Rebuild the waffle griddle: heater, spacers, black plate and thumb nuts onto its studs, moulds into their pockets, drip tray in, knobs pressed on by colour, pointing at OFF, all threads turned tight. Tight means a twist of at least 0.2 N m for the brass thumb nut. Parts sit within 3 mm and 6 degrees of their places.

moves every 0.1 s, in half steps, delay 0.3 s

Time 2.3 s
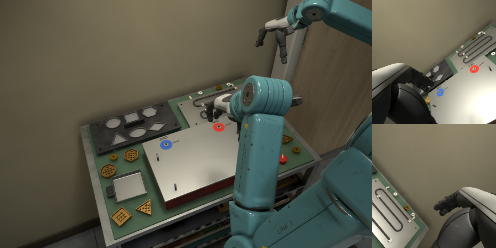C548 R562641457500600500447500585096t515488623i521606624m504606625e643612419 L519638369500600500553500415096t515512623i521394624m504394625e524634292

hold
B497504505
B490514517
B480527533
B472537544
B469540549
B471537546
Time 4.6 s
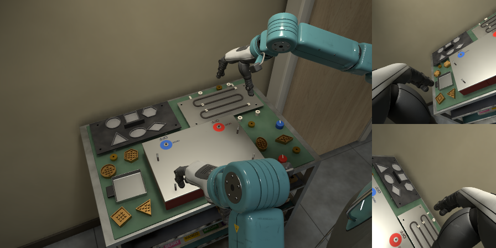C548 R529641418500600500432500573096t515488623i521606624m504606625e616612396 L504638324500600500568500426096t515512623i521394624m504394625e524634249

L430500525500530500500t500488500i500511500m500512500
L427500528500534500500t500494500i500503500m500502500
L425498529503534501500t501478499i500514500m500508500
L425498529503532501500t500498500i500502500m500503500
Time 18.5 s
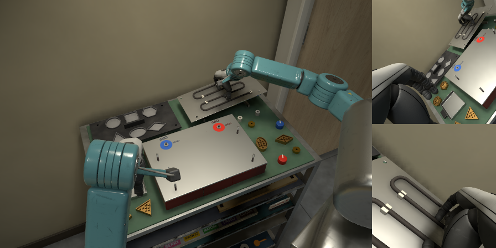C548 R526695470502600496462505592022t516521607i517571607m506543564e604660429 L468638337500600500519500402060t515490624i521416626m504416625e465650277

R480480415e485492495
R480482415e480496493
R480484415e477496491
R480484415e472494489
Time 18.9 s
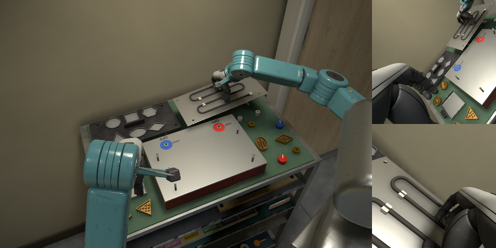C548 R523688457502600496461505592022t516521607i517571608m506544563e603656429 L468638337500600500519500402060t515490624i521416626m504416625e465650277

R480484415e469494486
R480484415e466492483
R480484415e466482483
R480484415e468466482
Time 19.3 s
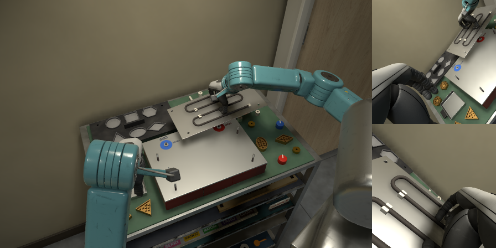C548 R519685439502600496462505592022t516521607i517571608m506544563e598656427 L468638337500600500519500402060t515490624i521416626m504416625e465650277

R480484415e467454481
R482482415e465448477
R483484417e466448472
R482486425e470448471
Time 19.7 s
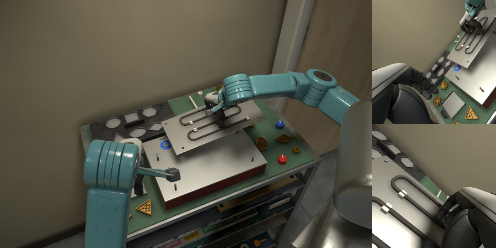C548 R515682419502600496462505592022t516521607i517571608m506544563e591652423 L468638337500600500519500402060t515490624i521416626m504416625e465650277

R485490433e473448470
R486502441e477460473
R489512449e477474474
R493524466e486494486
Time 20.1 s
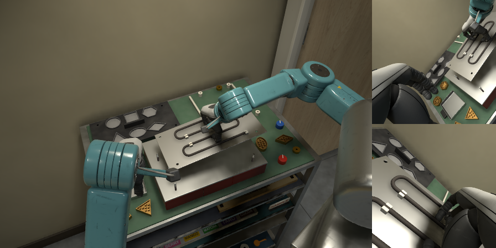C548 R511679402502600496462505592022t516521607i517571608m506544563e584641418 L468638337500600500519500402060t515490624i521416626m504416625e465650277

R497526486e494506496
R499520498
hold
hold
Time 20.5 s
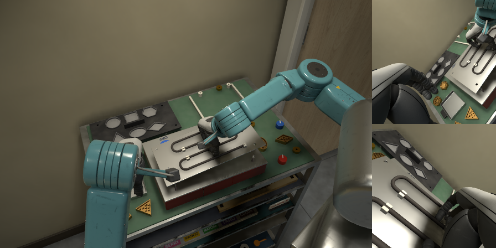C548 R509683393502600496462505592022t516521607i517571608m506544563e579635412 L468638337500600500519500402060t515490624i521416626m504416625e465650277

hold
R502492499
R502490499499500503500
R502500499499500509500
R504512500499498513500
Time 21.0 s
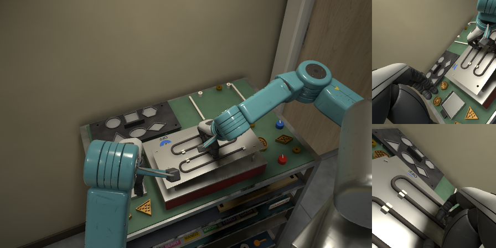C548 R509685393502600496462505592022t516521607i517571608m506544563e579637413 L468638337500600500519500402060t515490624i521416626m504416625e465650277

R506518498499498513500
R504514499498498511500
R503506497
R502500499499500503500
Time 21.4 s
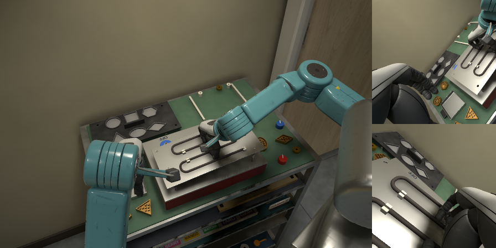C548 R509686393497600495461504592022t516521607i517571608m506544563e581638414 L468638337500600500519500402060t515490624i521416626m504416625e465650277

hold
hold
R500502500501500502500
R498506501501500504500
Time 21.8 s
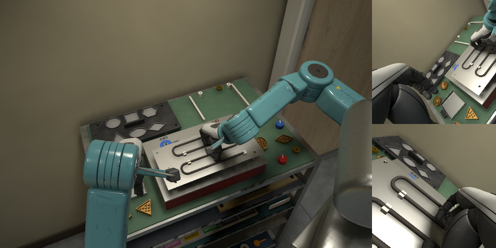C548 R510688393492599494460502592022t516521607i517571608m506544563e583640416 L468638337500600500519500402060t515490624i521416626m504416625e465650277

R500510500
R500510500
R500506500
hold
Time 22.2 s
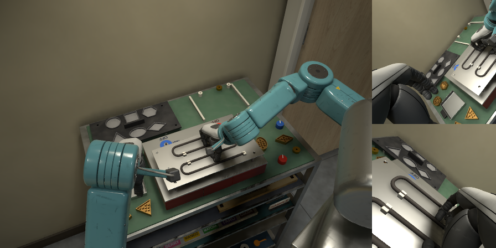C548 R510689393491599494460501592022t516521607i517571608m506544563e583641417 L468638337500600500519500402060t515490624i521416626m504416625e465650277

hold
R501508497
R501518497498500501500
R502522499
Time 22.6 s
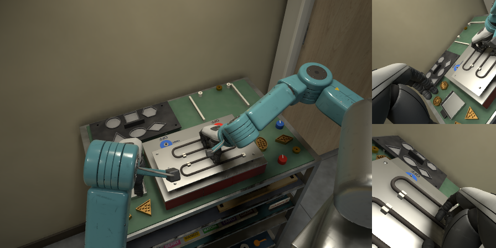C548 R510691393490599495460501592022t516521607i517571608m506544563e583642417 L468638337500600500519500402060t515490624i521416626m504416625e465650277

R500520500
R500520500e501506502
R500518500e501504502
R502510499e497504499
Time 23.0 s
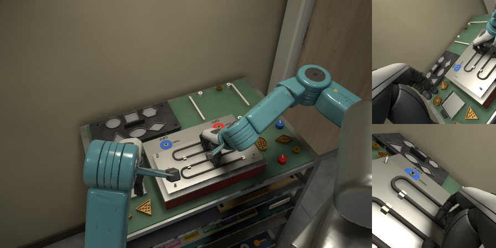C548 R510695393490599494460502592022t516521607i517571608m506544563e583644417 L468638337500600500519500402060t515490624i521416626m504416625e465650277

Re500502500
hold
hold
R500502500t500510497i501491497
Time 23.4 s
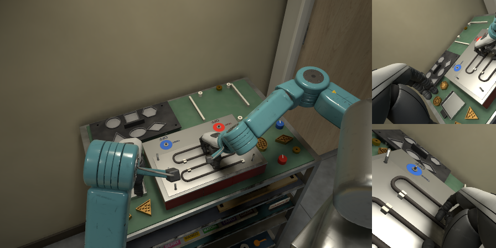C548 R510699393490599494460502592022t516521607i517571608m506544563e583645417 L468638337500600500519500402060t515490624i521416626m504416625e465650277

Rt500503499i500497499
R500500500t500499500i500501500
Rt500498500i500501500
Rt500498500i500502500
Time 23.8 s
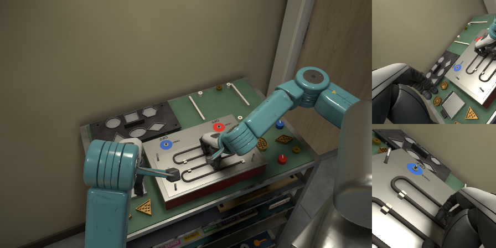C548 R510699393490599494460502592022t516521607i517572608m506544563e583646417 L468638337500600500519500402060t515490624i521416626m504416625e465650277

R500498500t498497500i500502500
R500484500t499495501i500505500m500500502
R501466502t500496500m500499506
R508450514503500497500t501498500m500498507
R517442528504500494500m500499507
R523436538506500489500t500501500i499500500m500500506e522456507
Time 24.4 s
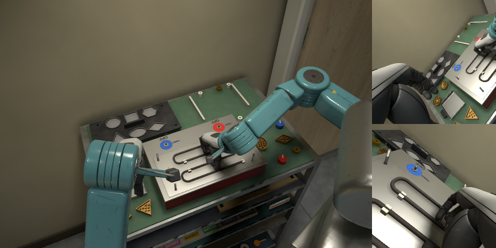C548 R510698393490599494460502592028t515517607i517575608m506544563e583645417 L468638337500600500519500402060t515490624i521416626m504416625e465650277

R525436542508500488500m500501504e524456506
R518448536507500491500e519466504
R514466525503500492500e511480502
R507484512e504486499
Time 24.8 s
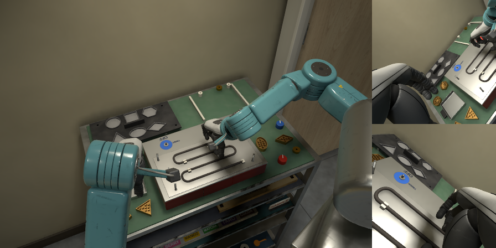C548 R512688397493600496460501592031t516515607i517578608m506543571e586638418 L468638337500600500519500402060t515490624i521416626m504416625e465650277

R501494504e502494499
hold
hold
hold
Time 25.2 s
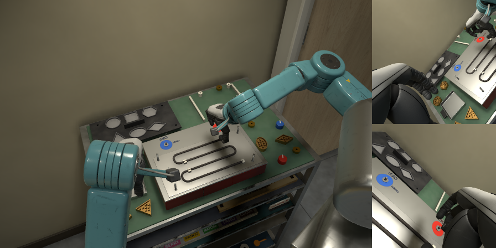C548 R516678403499600500460500592030t516516607i516578608m506544574e589633419 L468638337500600500519500402060t515490624i521416626m504416625e465650277

Rt500498503i499503505
Rt502491512i499512514
Rt501482516i499521516
Rt499476512i501523510
Rt499482505i501514503
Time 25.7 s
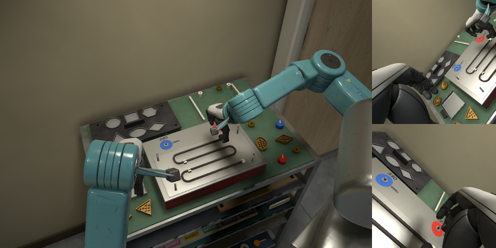C548 R516678404499600500460500592030t516516608i516578608m506544574e589633419 L468638337500600500519500402060t515490624i521416626m504416625e465650277

Rt499489500i501506499
Rt499496499
hold
hold
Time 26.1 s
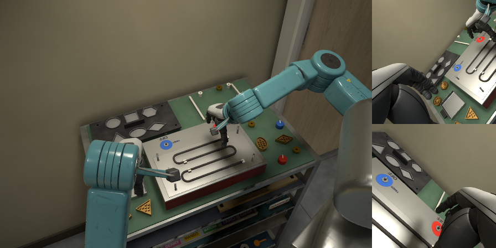C548 R516678403499600500460500592067t516492624i515604624m506544574e589633419 L468638337500600500519500402060t515490624i521416626m504416625e465650277

Rt500499500
hold
hold
R506488510t500507502i500492502
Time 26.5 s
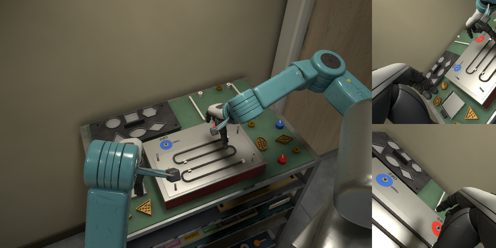C548 R516678403499600500460500592072t515488623i515606623m506544574e589633419 L468638337500600500519500402060t515490624i521416626m504416625e465650277

R512478521500496500500t500513501i500485502
R522488535t500513501i500482502
R526506546500496500500t500512500i500486500
R531520554500496500500t500511500i500488500
R533526558500494500500t500512500i500489500
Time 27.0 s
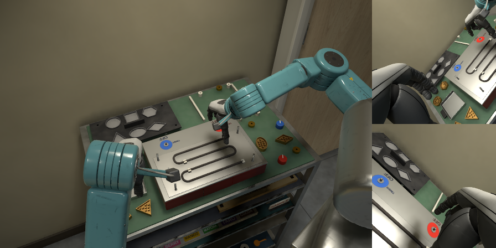C548 R518675406499600500458500591058t515496625i515595625m506544574e591632420 L468638337500600501519501402060t515490624i521416626m504416625e465650277

R536530561500494500500t500512500i500488500
R538534565500494500500t500511500i500495500e563518525
R539534569502496499500t500510500i500495500
R539534569502496499500t500503499i500494499
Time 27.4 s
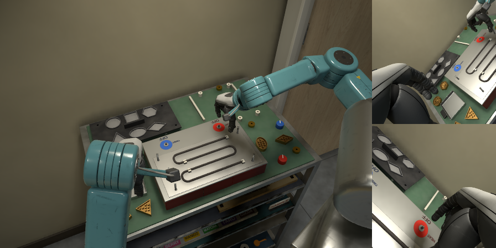C548 R524680418499600500455500589037t515510625i515579626m506544574e601636426 L468638337500600501519501402060t515490624i521416626m504416625e465650277

R539534569500494500500t500499500i500498500
R541534568500494500500t500502500i500499500
R539534569500496500500t500508499i500493499m500500499
R538538567500496500500t500502500i499500500m500500501
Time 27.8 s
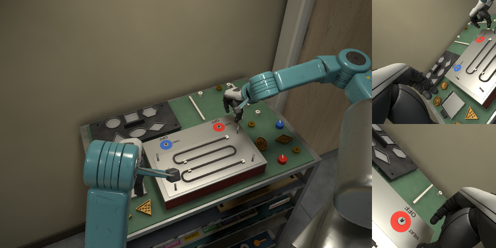C548 R532687432500600500452500588023t515519624i515572625m506544574e614640431 L468638337500600501519501402060t515490624i521416626m504416625e465650277

R534544560500494500500t500504499i500496499m500500501e546520504
R529552549500494500500t500498501i500504501m500500501e535520502
R518552530e520520501
R506544510502498499500
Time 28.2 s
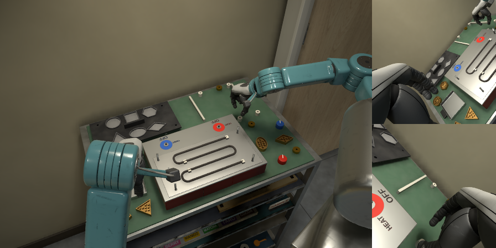C548 R541695446500600500449500586019t515523624i515569625m506543574e626646433 L468638337500600501519501402060t515490624i521416626m504416625e465650277

R500526500t500499500
hold
hold
hold
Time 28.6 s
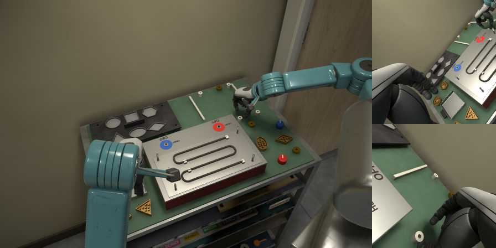C548 R544704452500600500446500584021t515521625i515572626m506543574e631650433 L468638337500600500519500402060t515490624i521416626m504416625e465650277

R498514501t500504500i500496500
R499528503498498501500t500506500i500494500
R499534503i500494500
R500528500t500505500i500493500
R499518498t500504500i500494500
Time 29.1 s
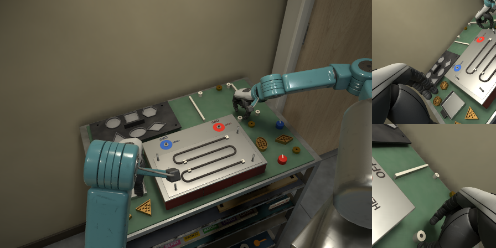C548 R543706452500600500446500584021t515522624i516572626m506543574e630651433 L468638337500600501519500402060t515490624i521416626m504416625e465650277

R500508500t500504500i500493500
Rt499504500i500493500
R500502500t500504500i501493500
Rt500501500i500497499
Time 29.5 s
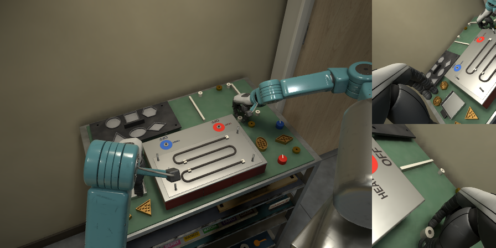C548 R543712452500600500446500584011t515528624i516564626m506543574e630654433 L468638337500600500519500402060t515490624i521416626m504416625e465650277

Rt501505499i501494498m500500499
Rt501509497i501491496m500500497
R500500500t501510497i502490497
R500496500t501511497i502489497m500500497
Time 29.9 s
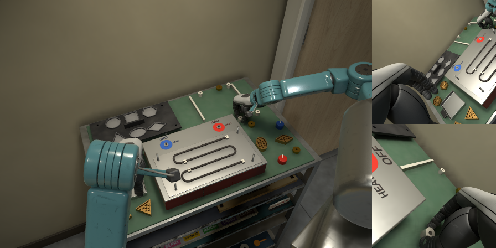C548 R543712452500600500446500584006t515530625i516559627m506543574e630654433 L468638337500600501519500402060t515490624i521416626m504416625e465650277

R500478500m500500497
R500456500m500500497
R499428498500494500500t501510497m500500497
R495408491500486500500e506458498
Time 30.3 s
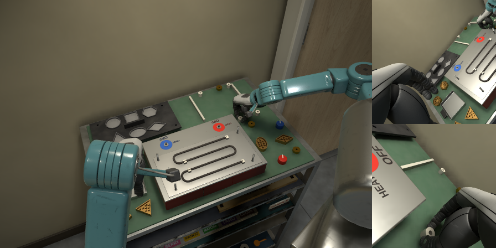C548 R543712452500600500446500584005t515531624i516558626m506544572e630654433 L468638337500600500519500402060t515490624i521416626m504416625e465650277

R480410469500480500500m500500497e490456497
R462426446500478500500e475460497
R448452426500480500500
R440472416500482500500m500500497
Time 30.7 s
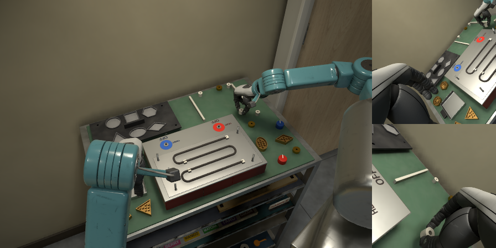C548 R543698451500600500442500581005t515531624i516558626m506544568e631648433 L468638337500600500519500402060t515490624i521416626m504416625e465650277

R435484409500482500500
R435486409500482500500
R437486408500484500500m500501498e428486485
R438486410500484500500e426482479
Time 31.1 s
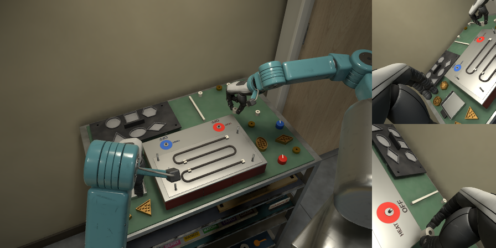C548 R535687439500600500432500573005t515531624i516558626m506544566e623642432 L468638337500600500519500402060t515490624i521416626m504416625e465650277

R438486410500482500500e426482475
R437486408498482501500e427486470
R437484408498482501500e424488465
R436484411500484500500e424486458
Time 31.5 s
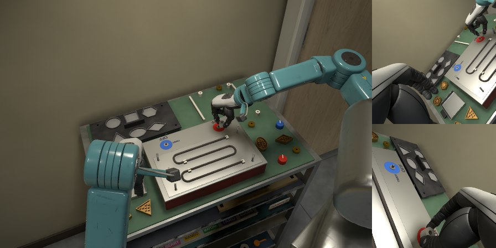C548 R520684418500600500422500563005t516531624i516558626m506545563e608639429 L468638337500600500519500402060t515490624i521416626m504416625e465650277

R436486411501484502500
R437486408501482502500
R438486410500482500500
R439486414500484500500
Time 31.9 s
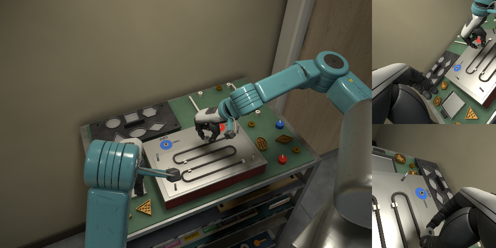C548 R506681398501600500415501552005t516531624i516558626m506545563e592636421 L468638337500600500519500402060t515490624i521416626m504416625e465650277

R447488424499486503500e448494447
R455492434499488503500e458492452
R461504444500488500500
R467514453500488500500
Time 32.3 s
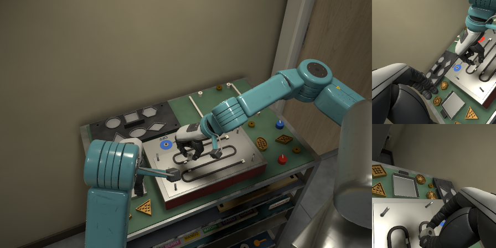C548 R493678379501600500409501542005t516531624i516558626m506545563e577635410 L468638337500600500519500402060t515490624i521416626m504416625e465650277

R478526470501490502500
R491534486501492502500
R499526496
hold
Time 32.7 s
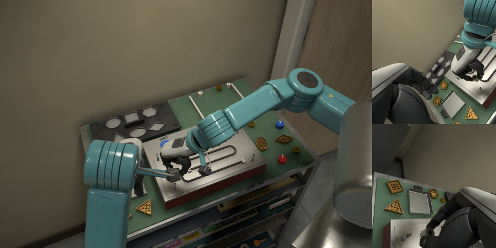C548 R485678367501600500406501533005t516531624i516558626m506545563e569635400 L468638337500600500519500402060t515490624i521416626m504416625e465650277

hold
hold
R499512503
R500524504
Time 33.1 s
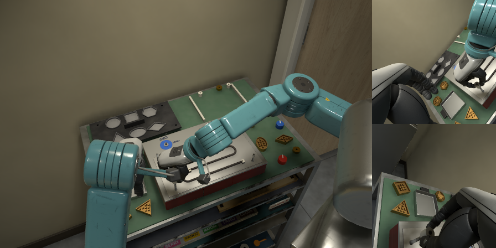C548 R484683365500600500405500530005t516531624i516558626m506545563e567638400 L468638337500600500519500402060t515490624i521416626m504416625e465650277

R499532503497500499500
R501536502
R500540500500500500500
R500538500e501512502
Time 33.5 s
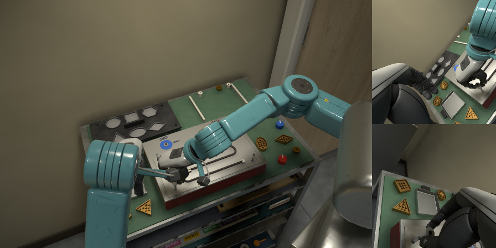C548 R484685365500600500405500530005t516531624i516558626m506545563e567639400 L468638337500600500519500402060t515490624i521416626m504416625e465650277

R500524500
R500508500
hold
hold
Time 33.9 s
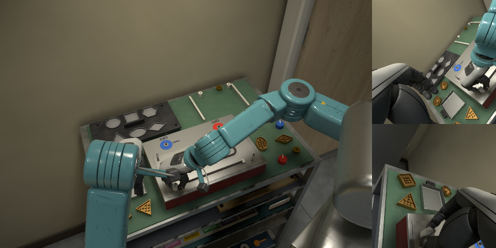C548 R483694365500600500404500530005t516531624i516558626m506545563e567643401 L468638337500600500519500402060t515490624i521416626m504416625e465650277

R500502500t501507498i501492497
Rt500503499i500497499
R500502500t500499500i500501500
R500498500t500499500i500502500
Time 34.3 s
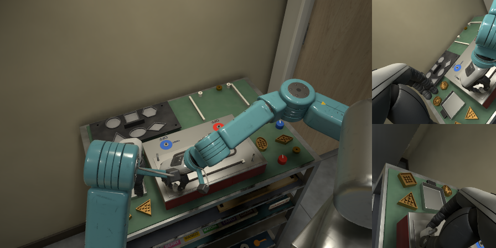C548 R483694365500600500405500530005t516531624i516558626m506545563e567643401 L468638337500600500519500402060t515490624i521416626m504416625e465650277

R500480500t500498500i500502500
R501462502500502500500t500498500i500502500
R512454515500512500500t500495500i499507500m500500502
R524460529500520500500t500490500i499512499
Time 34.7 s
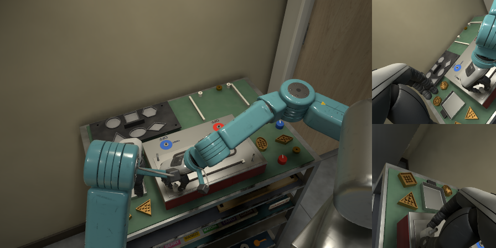C548 R483695365500600500405500530008t516529624i516560626m506545563e567644401 L468638337500600500519500402060t515490624i521416626m504416625e465650277

R535472540500520500500t500492500m500499507
R542488548500516500500t500496500m500499504
R551494562500518500500m500499508e543490546
R559498571499520498500t500501500e553488550
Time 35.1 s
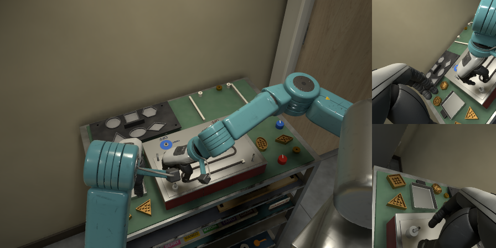C548 R487685370500600500408500539019t515523624i515568626m506545564e569639402 L468638337500600501519501402060t515490624i521416626m504416625e465650277

R566498578501524497500m500500505e560488550
R569500581501526497500e564494549
R571498584500526500500e567498547
R569498585500526500500m500500501e570498544
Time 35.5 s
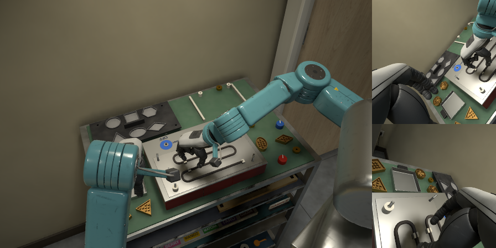C548 R498684383500600499414500551022t515521624i515573625m506543572e578637412 L468638337500600501519501402060t515490624i521416626m504416625e465650277

R569498585499526498500e570498537
R570498582501526497500e570500533
R570500582502526499500e573502530
R571500584500526500500e574504525
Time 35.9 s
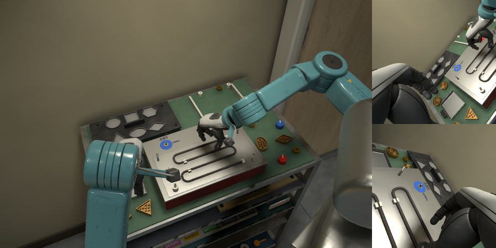C548 R513684401499600500425500567022t515521624i515573625m506543574e593636422 L468638337500600501519500402060t515490624i521416626m504416625e465650277

R571498584499526498500e574504521
R571498584499526498500e570506516
R570498582502528499500e569506512
R570498582502528499500e567504508
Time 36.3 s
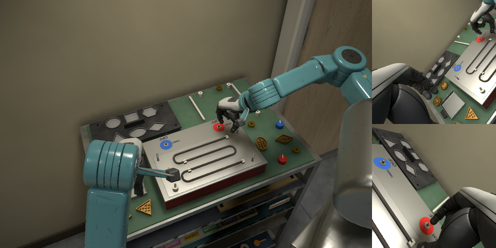C548 R528684418499600500439500579022t515521624i515573625m506543574e608637429 L468638337500600501519501402060t515490624i521416626m504416625e465650277

R569498585500526500500
R571500584499526498500
R570500582499526498500
R567506579502526499500
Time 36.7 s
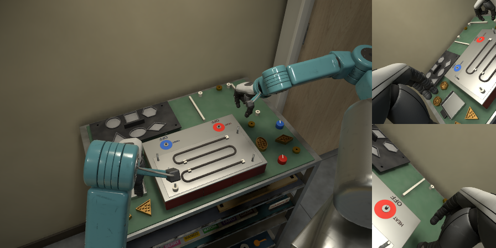C548 R543683436500600500456500590022t515521624i515573625m506543574e623638431 L468638337500600501519501402060t515490624i521416626m504416625e465650277

R557528570502528499500e538514498
R547554555500530500500e523518500
R527576532500530500500e505522502
R511586513502526499500e487530505
